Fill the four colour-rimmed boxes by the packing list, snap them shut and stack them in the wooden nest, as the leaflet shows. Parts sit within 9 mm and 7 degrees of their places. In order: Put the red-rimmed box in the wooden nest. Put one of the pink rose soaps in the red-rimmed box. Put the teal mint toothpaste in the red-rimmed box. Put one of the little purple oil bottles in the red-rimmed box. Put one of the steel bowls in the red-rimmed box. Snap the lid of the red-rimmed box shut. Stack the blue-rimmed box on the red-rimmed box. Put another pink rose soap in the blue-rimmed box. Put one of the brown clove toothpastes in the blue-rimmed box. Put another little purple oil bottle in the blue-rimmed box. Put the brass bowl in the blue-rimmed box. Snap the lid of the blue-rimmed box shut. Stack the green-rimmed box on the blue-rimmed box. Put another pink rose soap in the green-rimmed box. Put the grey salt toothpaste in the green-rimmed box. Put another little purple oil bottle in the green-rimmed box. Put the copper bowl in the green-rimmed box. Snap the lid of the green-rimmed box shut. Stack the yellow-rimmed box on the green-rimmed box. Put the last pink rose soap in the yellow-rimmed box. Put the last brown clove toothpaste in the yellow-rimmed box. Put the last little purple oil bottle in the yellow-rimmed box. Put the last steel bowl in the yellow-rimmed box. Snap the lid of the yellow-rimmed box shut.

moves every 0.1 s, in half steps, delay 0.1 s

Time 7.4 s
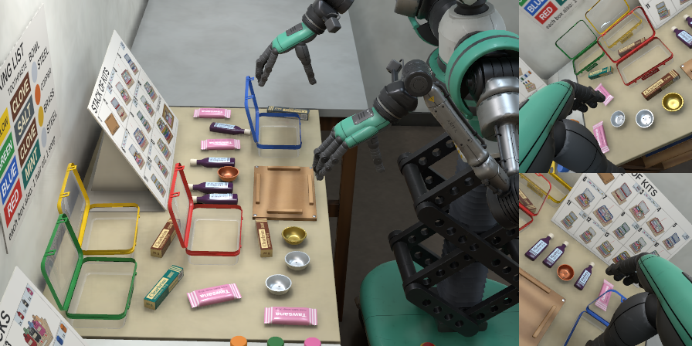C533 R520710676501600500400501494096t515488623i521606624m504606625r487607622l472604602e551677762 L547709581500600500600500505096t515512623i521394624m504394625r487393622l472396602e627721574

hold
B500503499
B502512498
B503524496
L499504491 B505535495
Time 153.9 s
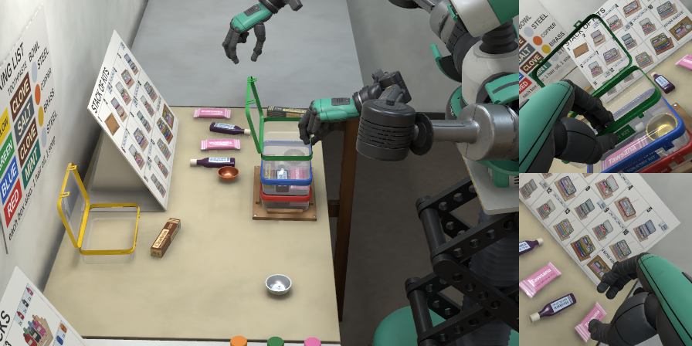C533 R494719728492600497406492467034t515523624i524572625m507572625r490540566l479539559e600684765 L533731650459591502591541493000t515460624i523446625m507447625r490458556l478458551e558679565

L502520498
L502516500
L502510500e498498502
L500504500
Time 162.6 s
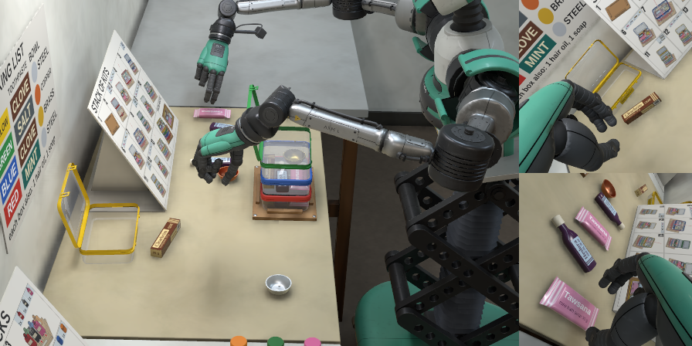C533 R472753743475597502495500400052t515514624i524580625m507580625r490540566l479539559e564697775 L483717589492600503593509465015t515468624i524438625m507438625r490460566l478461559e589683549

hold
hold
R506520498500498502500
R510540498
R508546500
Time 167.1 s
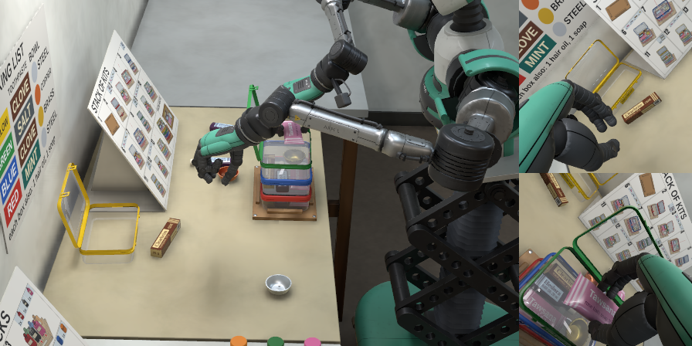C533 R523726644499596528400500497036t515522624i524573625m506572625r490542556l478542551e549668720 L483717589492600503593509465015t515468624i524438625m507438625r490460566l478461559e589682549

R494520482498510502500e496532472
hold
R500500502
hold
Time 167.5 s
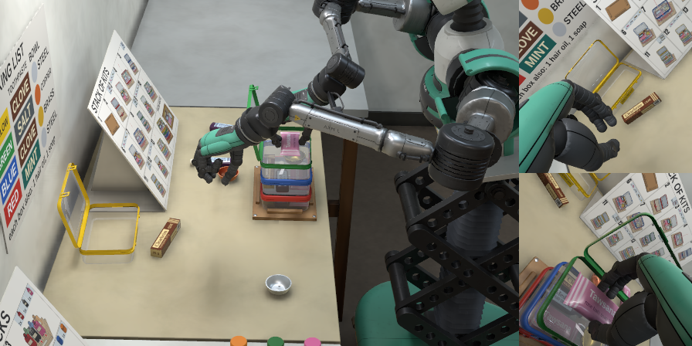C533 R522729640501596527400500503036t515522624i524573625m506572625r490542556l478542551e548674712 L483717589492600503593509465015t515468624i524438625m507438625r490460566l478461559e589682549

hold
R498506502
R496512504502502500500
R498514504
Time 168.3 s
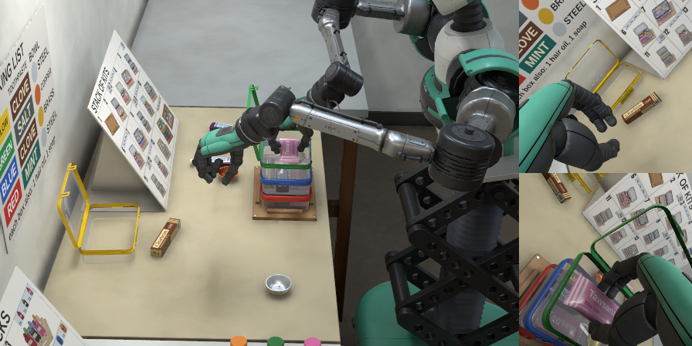C533 R521735641501596528400500504036t515522624i524573625m506572625r490542556l478542551e547677712 L484717589492600503593509465015t515468624i524438625m507438625r490460566l478461559e589682549

R500530500e498518500
R502524500e498516500
R502514500t502517497i499492499m500492498r500501500e498518500
R502508500t501506499i500497499m500497499r500501500
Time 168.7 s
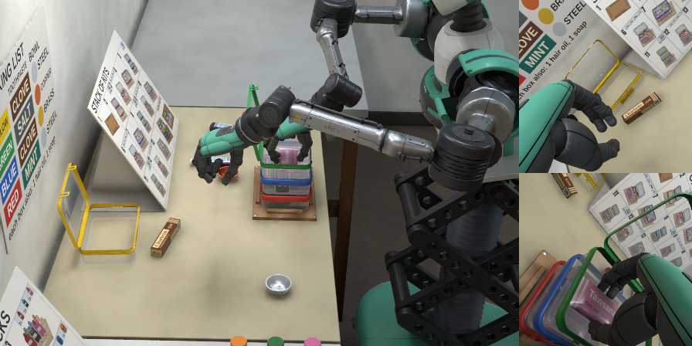C533 R521741641501596528400500504036t515522624i524573625m506572625r490542556l478542551e546682712 L484717589492600503593509465015t515468624i524438625m507438625r490460566l478461559e589682549

Rt500499500i500501500m500501500r500499500
Rt500499500i500501500m500501500r500499500
Rt500498500i500502500m500502500
hold
R500500502498500498500
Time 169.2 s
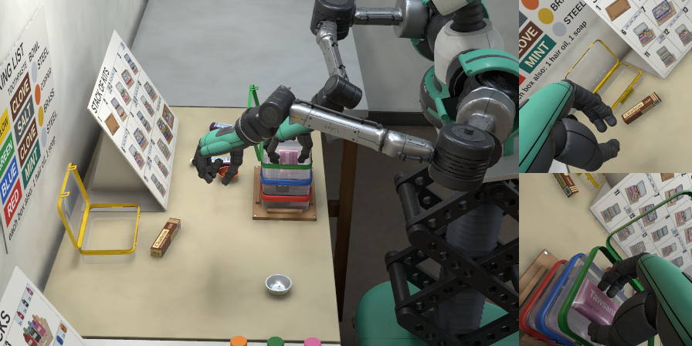C533 R521741641501596528400500504041t514519624i524575625m506575625r490542556l478542551e546684712 L483717589492600503593509465015t515468624i524438625m507438625r490460566l478461559e589682549

R500496502488500486500i500499500
R502490504480502474500
R504490506474502470500r500500502l500499501
R504490506474504470500t501503500i500498500m500497500r500498510l501497509
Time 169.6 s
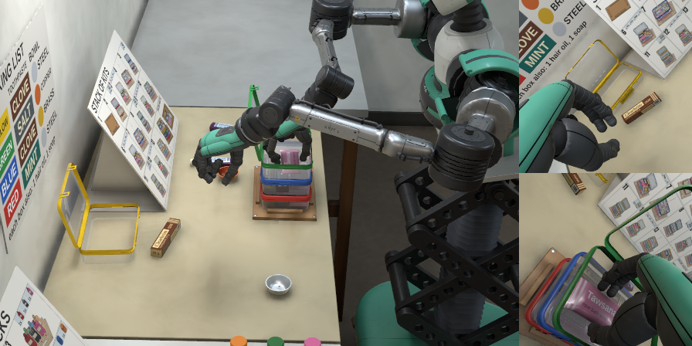C533 R522740641513597518401513504041t514519624i524575625m506575625r490542556l478542551e545686716 L483717589492600503593509465015t515468624i524438625m507438625r490460566l478461559e589682549

R504494504474504474500i500499500m500498500
R504496504476506478500t501509499i499496500m500495499r500500504l501499504
R504498502486504482500t500504500i500496500m500496500r500500502l500500502
R504500500494502486500t500504499i500498499m500497499r500500501l500501500
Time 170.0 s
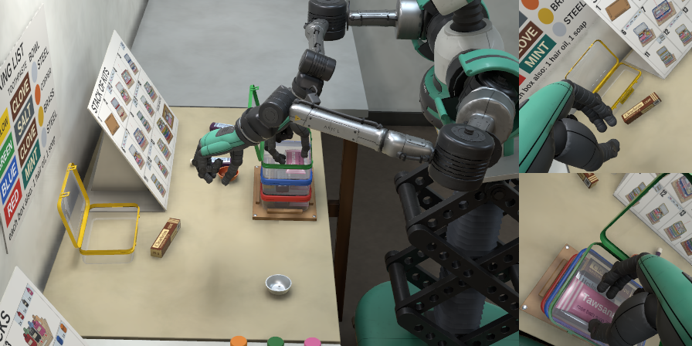C533 R524739641531595500405531503032t515525624i523572625m506571625r490540565l479539558e545691725 L483717589492600503593509465015t515468624i524438625m507438625r490460566l478461559e589682549

R504500500498500488500t500499500i500499500m500499500l500500501
R502500500500500490500t500499500
Rt500507499i500496500m500496499r500500499l500500499
Rt500500501i500499500m500499500r499500500l500500501
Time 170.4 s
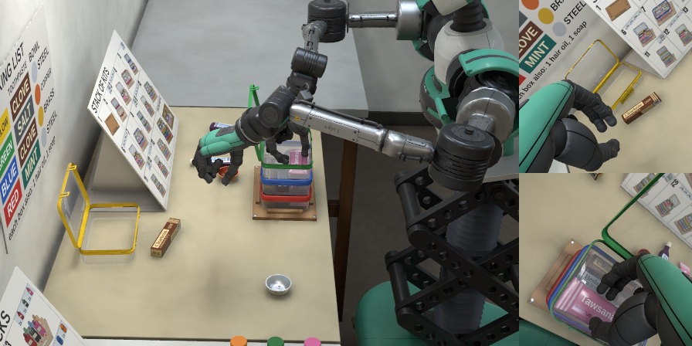C533 R525739641539592499408539503030t515525624i523570625m506569625r490540566l479539559e545692726 L483717589492600503593509465015t515468624i524438625m507438625r490460566l478461559e589682549

Rt500501500l500500501
Rt500507498i500496499m500496499r500500499l500500499
R500494500t500498500i500500501m500501500r501500500l501500500
R500472500i500501501
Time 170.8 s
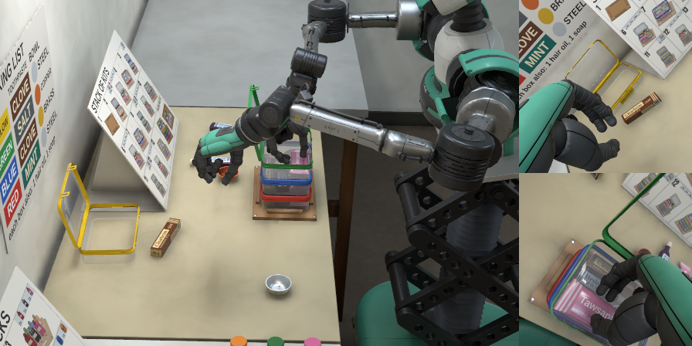C533 R525739641539592499408539503020t515531623i524567625m506566624r490540565l478539559e545692725 L483717589492600503593509465015t515468624i524438625m507438625r490460566l478461559e589682549

R500448506500498500500m500503501r500500501l500500501e500470502
R502438530500486504500t500497501
R502442560500474506500
R502464588500466508500
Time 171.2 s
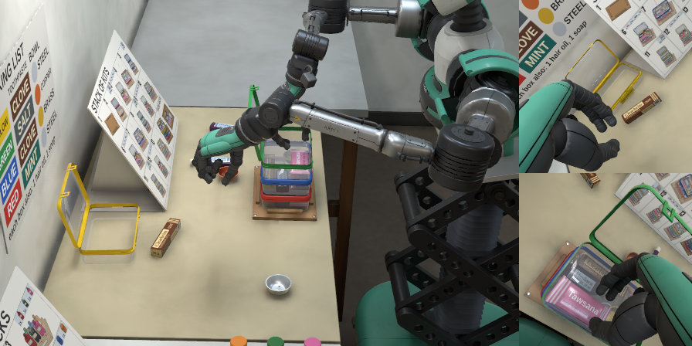C533 R525728645537593502407537496029t515525624i524569626m506569625r490540566l478539560e545688728 L483717588492600503593509465015t515468624i524438625m507438625r490460566l478461559e589682549

R503482604498464508500
R503494610498464508500
R503496610498462508500t500499500i500501500m500501500e543510620
R503498610498462508500e555508618
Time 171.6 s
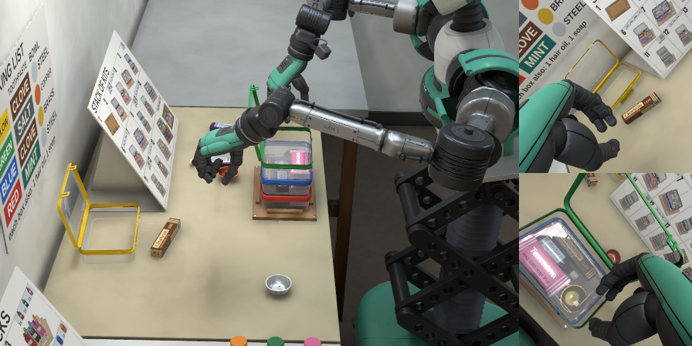C533 R524725668528595509409530471029t515525625i524569626m506569625r490540566l478539560e549688750 L483717589492600503593509465015t515468624i524438625m507438625r490460566l478461559e589682549

R503498610496462508500
R503498610496462508500
R503498610494462508500
R503500612494464506500
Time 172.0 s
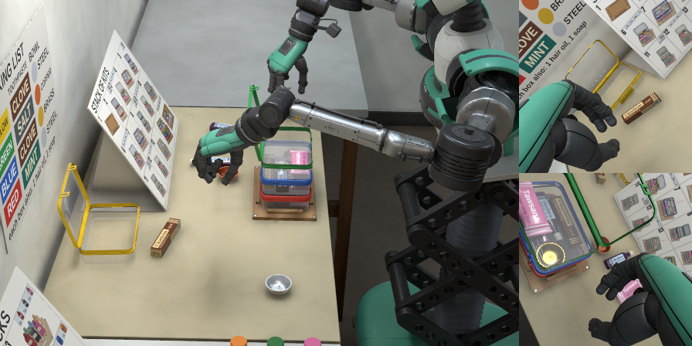C533 R524724691518598512419522446031t515524625i524570626m506570625r490540566l478539560e562691774 L483717589492600503593509465015t515468624i524438625m507438625r490460566l478461559e589682549

R503504612494464506500t500499500i500501500
R503506612494462506500
R503508612492462506500
R503514610492462506500
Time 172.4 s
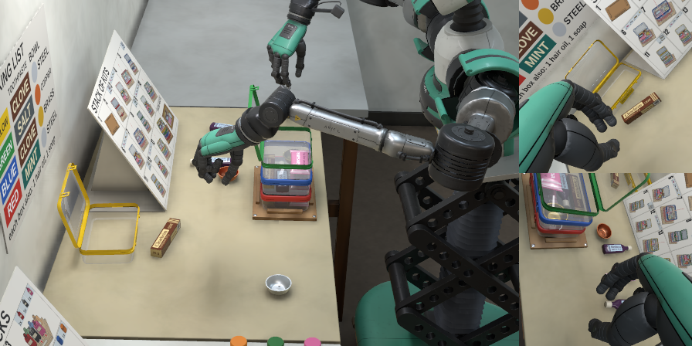C533 R524725715510599511436515425032t515523625i524570626m506570625r490540566l478539560e584694791 L484717589492600503593509465015t515468624i524438625m507438625r490460566l478461559e589682549

R503522608492462506500m500501500
R503538602492462504500
R500556590492462504500
R500578560492462504500
